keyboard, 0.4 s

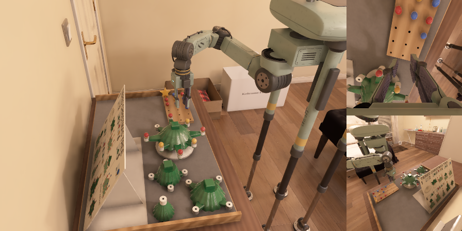R 39 645 979, 0 100 -1, 91 0 41, 30. Base. Camera 756, 0 59 81, 100 0 0

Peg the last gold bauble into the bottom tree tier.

> a17 f18 w92
